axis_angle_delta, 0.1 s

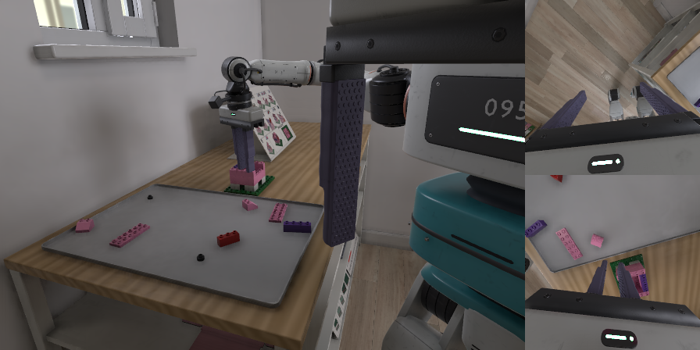R 214 -585 103, -7 -3 -100, 25 -97 1, 25. L 428 104 263, 0 0 -100, 0 -100 0, 128. Base. Camera 582 201 386, -44 -83 -34, -88 48 -3

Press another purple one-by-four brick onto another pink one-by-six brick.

right position: 0.4 5.1 -0.9; rotation: 0.05 0.15 -0.99 10.1
left position: 0.0 0.0 0.0
base: 0.0 0.0 0.0
